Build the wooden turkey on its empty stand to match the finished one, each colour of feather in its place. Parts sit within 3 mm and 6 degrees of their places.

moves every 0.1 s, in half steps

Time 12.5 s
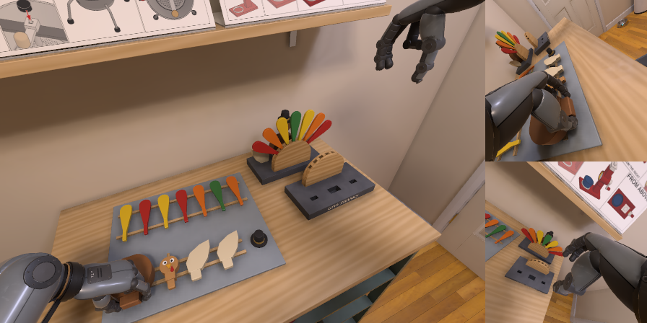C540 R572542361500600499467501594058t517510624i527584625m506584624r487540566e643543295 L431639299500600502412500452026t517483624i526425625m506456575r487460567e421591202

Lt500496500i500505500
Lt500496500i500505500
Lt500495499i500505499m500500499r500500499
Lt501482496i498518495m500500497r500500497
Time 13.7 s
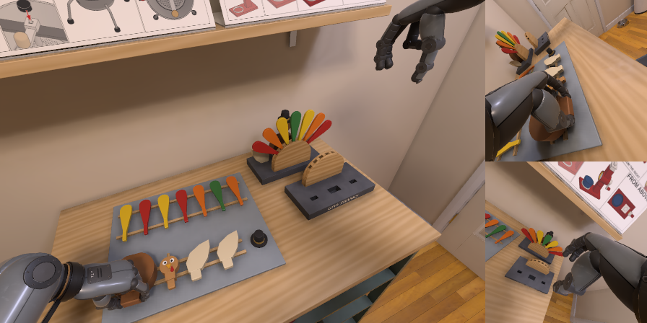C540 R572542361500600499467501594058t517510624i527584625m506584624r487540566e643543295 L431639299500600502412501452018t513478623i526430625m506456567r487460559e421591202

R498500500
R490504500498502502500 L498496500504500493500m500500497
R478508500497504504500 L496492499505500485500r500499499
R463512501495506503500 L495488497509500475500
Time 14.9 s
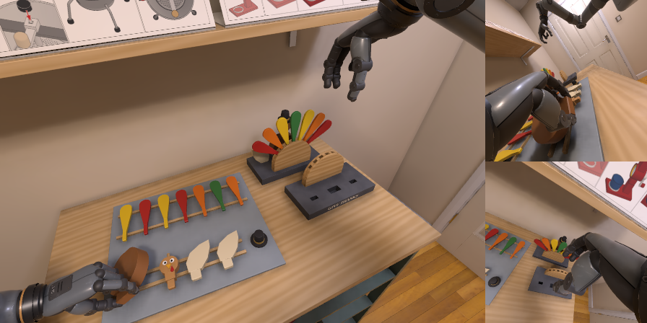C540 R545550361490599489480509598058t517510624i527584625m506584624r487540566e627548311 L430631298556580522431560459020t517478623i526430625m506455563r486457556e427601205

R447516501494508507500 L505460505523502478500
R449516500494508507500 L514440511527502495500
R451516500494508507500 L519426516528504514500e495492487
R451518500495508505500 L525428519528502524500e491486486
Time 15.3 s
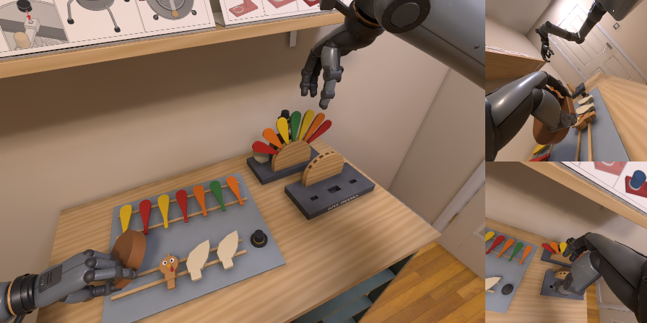C540 R533554361485598485485512598058t517510624i527584625m506584624r487540566e619550316 L433618302556575536430566473020t518479623i526430625m506455563r486457556e428602204

R449516500495508505500 L528438524527502526500
R447516499494508507500 L533452529525502526500
R449518502494510507500 L536464536525502526500
R449518502495508505500 L541476541527502526500
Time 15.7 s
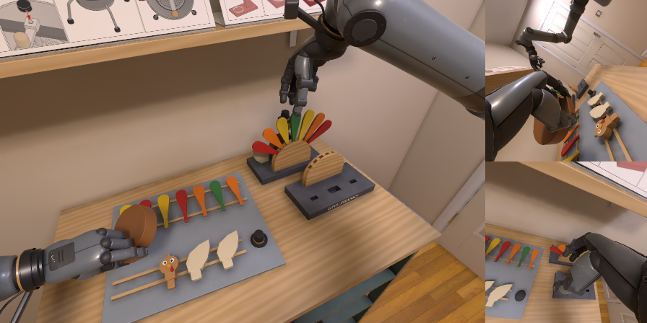C540 R521558361480596482492516598058t517510624i527584625m506584624r487540566e611552320 L440608309542576550417554486020t518479623i526430625m506455563r486457556e427601204

R449518500495508505500 L546482544527502526500
R449516500494508507500 L548486546527502526500
R449516500494508507500 L548488546527502528500
R449516500495508505500 L546490544527502528500
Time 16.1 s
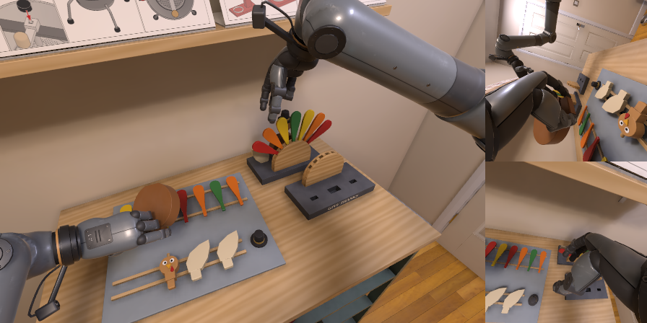C540 R510562361475595479497521598058t517510624i527584625m506584624r487540566e602553322 L450606320528572564408538497020t518479623i526430625m506455563r486457556e428602208

R447516501493508505500 L548490545527502526500e501504516
R447516501494508507500 L548488545527500526500
R447518499494508507500e462504505 L546488546527500526500
R449516500494508507500e465500503 L546488546527502526500
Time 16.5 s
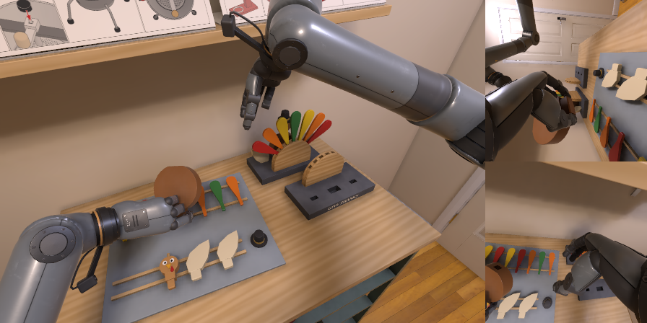C540 R497565361470592476502525597058t517510624i527584625m506584624r487540566e592554324 L460603331515561578402519504020t517479623i526430625m506455563r486457556e429603213

R451516500495508505500 L548490545527502526500
R457514499495508505500 L548490545527502526500
R465510499497506505500 L544492544525502526500
R476508499497504504500 L537492538522502523500
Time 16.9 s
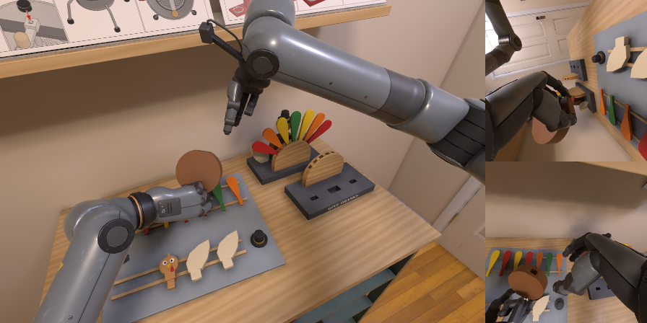C540 R488568361465590475506529596058t517510624i527584625m506584624r487540566e585555324 L469601341506547588400498508020t517478623i526430625m506455563r486457556e430604219

R484506499 L531494529517500518500
R490502500500502502500 L522494521512500513500
R496500499 L516496513509500508500
L509498508507500506500
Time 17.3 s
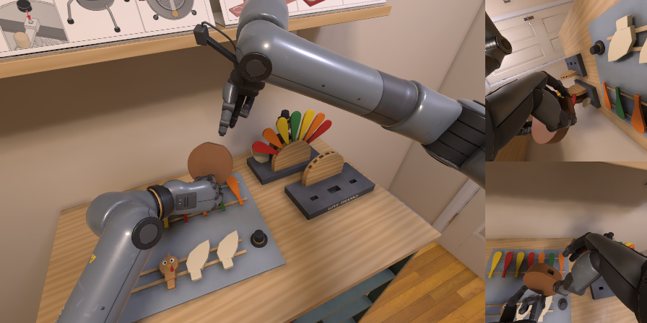C540 R487569362464590475507530595058t517510624i527584625m506584624r487540566e583555324 L473600346502540592401489507020t517478623i526430625m506455563r486457556e431605224

R500500500
L502498500
hold
L500500500
hold
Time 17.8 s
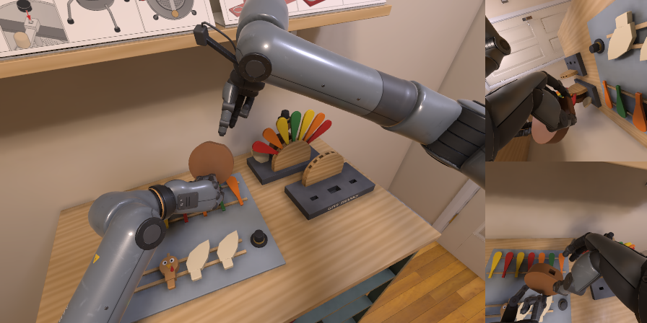C540 R486569362464590475507529595058t517510624i527584625m506584624r487540566e583555324 L474600346502539592401488507020t517478623i526430625m506455563r486457556e432605224

R498502498500500498500t500502500i500497500m500497500
R483518494499498494500t500504500i500495500m500495500
R467536489500496490500m500495500
R466546485t500504500i500495500m500495500
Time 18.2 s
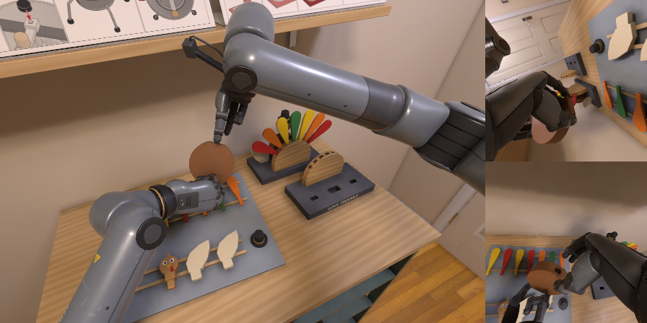C540 R482574360469591474506529595050t517513624i527580625m506580625r487540566e579555324 L474600346502539592401488507020t517478623i526430625m506455563r486457556e432605224

R477548485t500504500i500495500m500495500
R490536490i500495500m500495500
R497520493t500504500i500495500m500495500
Rt500504500i500495500m500495500
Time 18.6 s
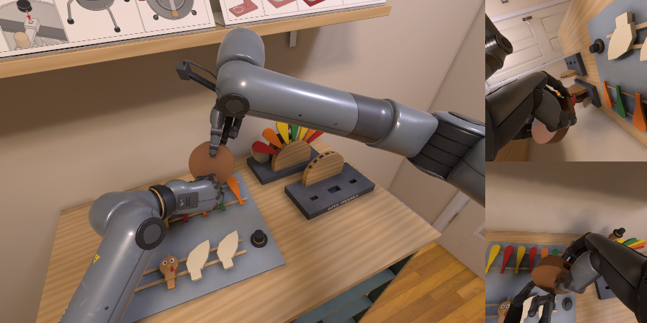C540 R480581358469591474506529595040t517517624i526573625m506574625r487540566e577559323 L474600346502539592401488507020t517478623i526430625m506455563r486457556e432605224

Rt500504500i500495500m500495500
R498500500t500505500i500495500m500495500
Rt500505500i500495500m500495500
Rt500506500i500495500m500495500
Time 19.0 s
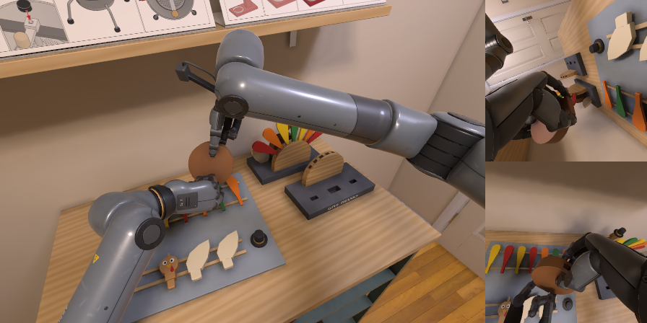C540 R480581358469592474506529595029t517522624i525568625m506568625r487540566e577559323 L474600346502539592401488507020t517478623i526430625m506455563r486457556e432605224

Rt500506500i499495500m500495500
Rt500504499i500498500m500499500
Rt501511497i500496498m500496498r500500498
Rt501518495i499493498m500493497r500500497
Rt501520494i499491497m500491496
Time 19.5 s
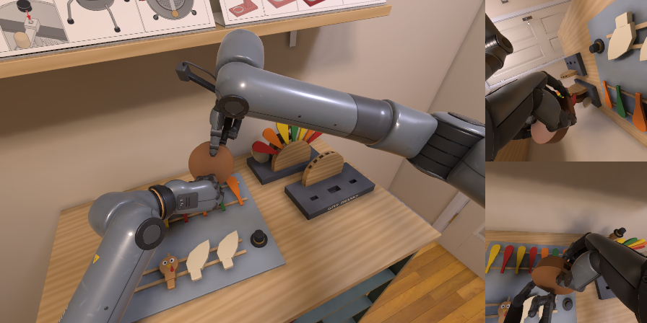C540 R480581358469592474506529595026t517524624i525566625m506567625r487540565e577559323 L474600346502539592401488507020t517478623i526430625m506455563r486457556e432605224

Ri499490498m500490497r500500497 Lt504474493i498526491
R502498500t502519495i499490497r500500497 Lt501491498i499509498
R500496500 L500498498t500501500i500499500
Rr500500497 Li500499500
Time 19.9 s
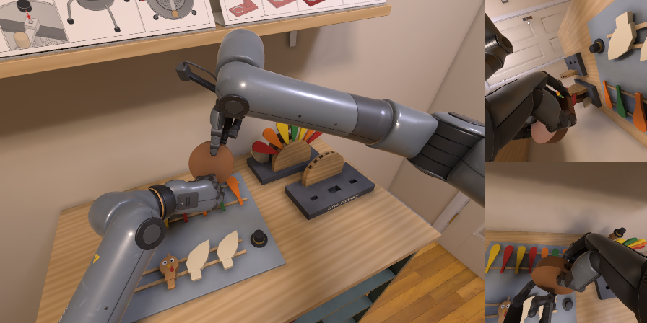C540 R480581358469591474506529595025t517524623i525566625m506566625r487540561e577559323 L474599346502539592401488507021t516480623i526429625m506455563r486457556e432605224

Lt501501500i500498500
Lt500502500i500498500
Rm500491496r500501498 Lt501506500i501495500m500500502r500501502
Lt500511500i501490500m500501505r500501505
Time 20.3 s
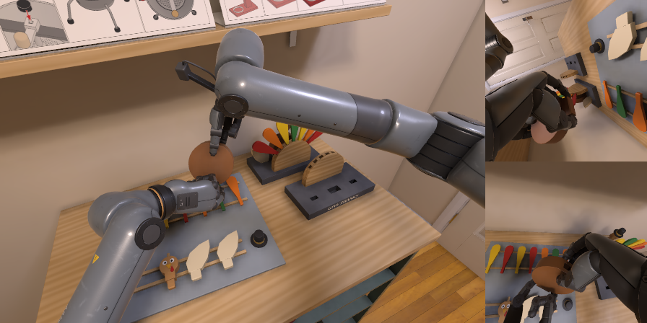C540 R480581358469592474506529595025t517524623i525566624m506566625r487541559e577559323 L474599346502539592401488507026t517483624i526425625m506455564r486457556e431605224

Lt500508500i501492500m500500506r500501505
Rr500501498 L500504492496498499500t500504500i501496500m500500506r500501505
R504500499 L498508479491494496500m500500506r500501505
R514504501502498498500 L497514467481488492500t500499500m500501505r500501505
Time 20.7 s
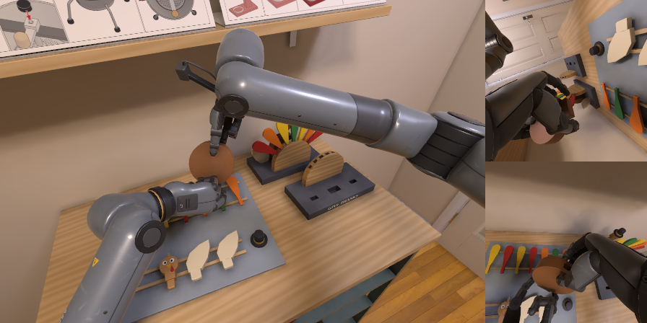C540 R480581358469592474506529596025t517524624i525566624m506566624r487542557e577559323 L473601344501542591401490505037t517490624i527418625m506456571r487459563e431605222

R529508506505494497500 L499520457473484490500
R557514512509490498500e559510502 L506524458469484490500m500500502
R582520517513488497500e584512499 L515524466470482488500m500500501
R592524519515486495500e593514493 L520524473470482488500
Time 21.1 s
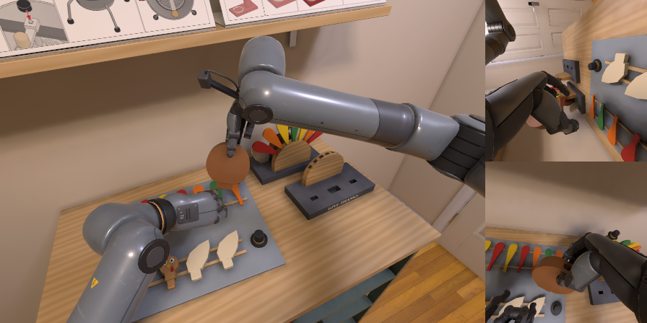C540 R491584361473594479500522597025t517524624i525566624m506566624r486542556e589562323 L474606335494561579400498494036t517489624i527418625m506456575r487459566e431606218

R592524519515484495500e593512486 L521522476469482490500
R591524516516484493500 L519522475469482490500
R589522516516486493500 L519524475470482488500
R589522516515486495500 L519524477470482488500
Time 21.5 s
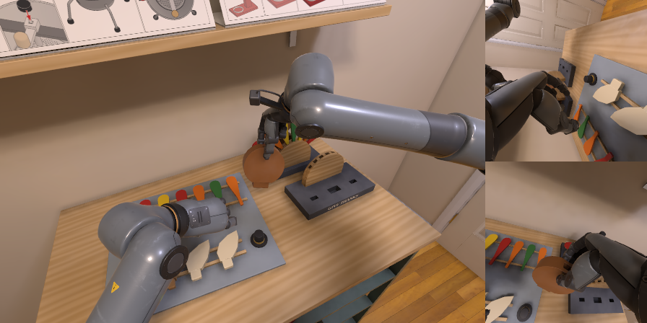C540 R511590365479597488490510599025t517524624i525566624m506566624r486542556e609564319 L478612329490578562402504480036t517489624i527418625m506456575r487459566e433607219

R588522518515484495500 L519524477469482490500
R590524518515484495500 L519524477467484489500
R590524518515486495500e581484453 L519524477470484488500
R589524516515486495500 L519528477470482488500
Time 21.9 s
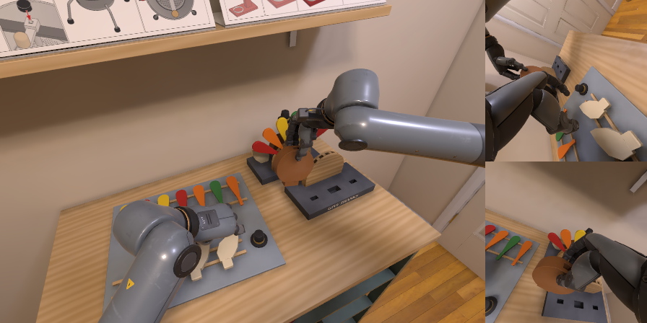C540 R531595370483599497478499598025t517524624i525566624m506566624r486542556e628563310 L482618324491591541406505466036t517489624i527418625m506456575r487459566e435608222

R589524516518486493500 L517530479470482488500
R588524518518486493500 L512536482469482490500
R588524518515484495500 L511542488469482490500e519512508
R590526518515484495500 L507542493475484491500
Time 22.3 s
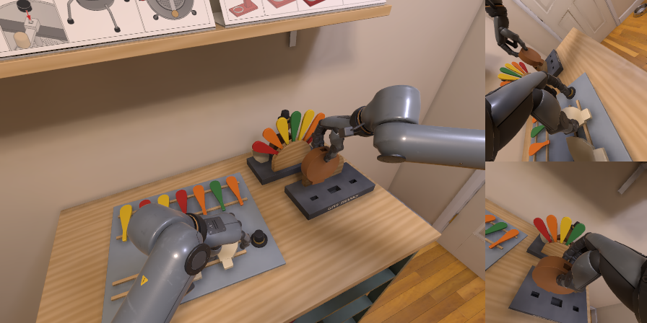C540 R551601374487599509467488594025t517524624i525566624m506566624r486542556e642557297 L485626319495598518412504452036t517489624i527418625m506456575r487459566e438610223

R586528518515486495500 L502540498481488492500
R565532511511490496500 L498532500485492495500
R544534507507494497500 L498524500489494496500
R522534504 L498514502
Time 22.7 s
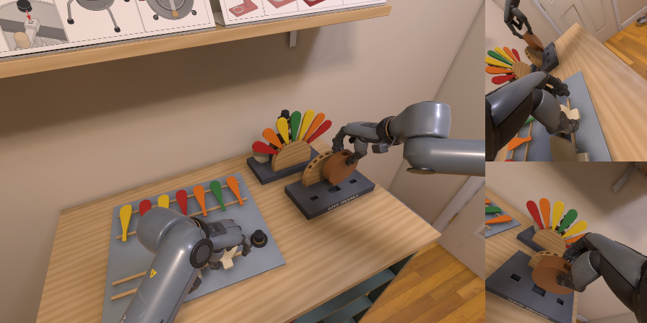C540 R566608377489598516459481589025t517524624i525566624m506566624r486542556e649552288 L486633319498600505416501446036t517489624i527418625m506456575r487459566e440612224

R505530503 L500508502498498500500
R498518500
R498508500
R500502500
